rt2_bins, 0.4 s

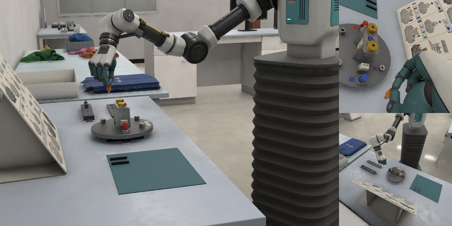R 619 -377 131, 0 0 -100, 85 52 0, 0, tips 18 38 107, 19 53 109, 7 45 63, -10 43 56, -22 42 51. Base. Camera 1465 806 407, -67 -70 -25, -72 69 -2

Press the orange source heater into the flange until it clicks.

0 134 191 144 129 128 186 255 128 128 128 128 128 128 128 128 128 128 128 128 128 128 128 128 128 128
